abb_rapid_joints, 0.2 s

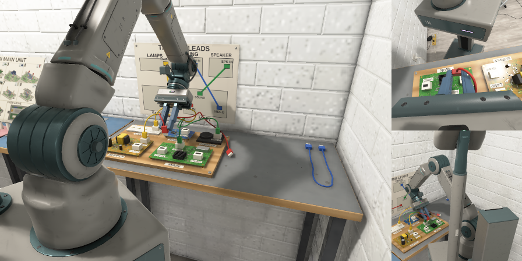R joints -33 38 -2 100 1 87 3, 377 188 911, -61 -37 -71, -46 88 -6, 18. Torso joints 480. Base. Camera -8 -413 1204, 59 70 -40, 76 -64 -1
MoveAbsJ [-32.6,38.4,-2.5,99.9,0.8,86.8,3.5], vmax, fine, tool0;
g_MoveTo 18.1;
Set_torso [479.8];
Set_base [0.0,0.0,0.0];

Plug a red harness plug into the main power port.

MoveAbsJ [-33.0,40.2,-0.5,100.9,0.5,83.7,0.1], vmax, fine, tool0;
g_MoveTo 0.0;
Set_base [-0.1,0.0,0.0];
